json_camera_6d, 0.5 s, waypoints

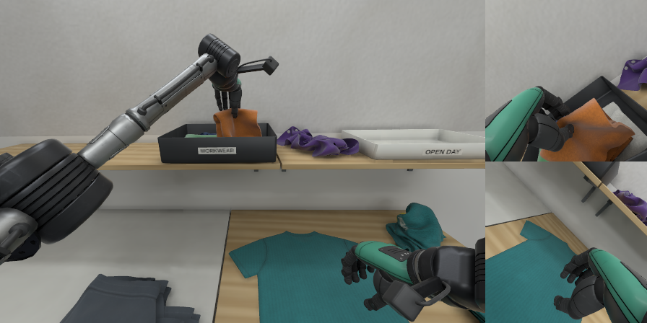R 221 241 368, -2 88 47, -23 -46 86, 30, tips 15 24 125, 21 69 125, 4 69 126, -13 70 121, -28 72 109. L -22 -145 586, 2 68 73, -2 73 -68, 5, tips 15 -41 122, 22 -61 126, 4 -61 126, -13 -54 122, -28 -56 109. Base. Head 8 12. Camera 1337, -2 -94 -33
{"right": {"position": [0.221, 0.241, 0.368], "rotation": [-0.973, 0.089, -0.212, -0.229, -0.464, 0.856], "gripper": 0.030, "thumb": [0.015, 0.024, 0.125], "index": [0.021, 0.069, 0.125], "middle": [0.004, 0.069, 0.126], "ring": [-0.013, 0.070, 0.121], "little": [-0.028, 0.072, 0.109]}, "left": {"position": [-0.022, -0.145, 0.586], "rotation": [0.999, 0.001, -0.032, -0.023, 0.732, -0.681], "gripper": 0.005, "thumb": [0.015, -0.041, 0.122], "index": [0.022, -0.061, 0.126], "middle": [0.004, -0.061, 0.126], "ring": [-0.013, -0.054, 0.122], "little": [-0.028, -0.056, 0.109]}, "base": [0.000, 0.000, 0.000], "head": [0.139, 0.209]}

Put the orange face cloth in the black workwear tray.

{"right": {"position": [0.221, 0.241, 0.368], "rotation": [-0.973, 0.089, -0.212, -0.229, -0.464, 0.856], "gripper": 0.030, "thumb": [0.015, 0.025, 0.125], "index": [0.021, 0.069, 0.125], "middle": [0.004, 0.069, 0.125], "ring": [-0.013, 0.070, 0.121], "little": [-0.028, 0.072, 0.109]}, "left": {"position": [-0.008, -0.130, 0.652], "rotation": [0.999, 0.006, -0.052, -0.036, 0.793, -0.608], "gripper": 0.000, "thumb": [0.018, -0.059, 0.114], "index": [0.020, -0.046, 0.120], "middle": [0.005, -0.052, 0.122], "ring": [-0.013, -0.054, 0.122], "little": [-0.028, -0.056, 0.109]}, "base": [0.000, 0.000, 0.000], "head": [0.138, 0.212]}
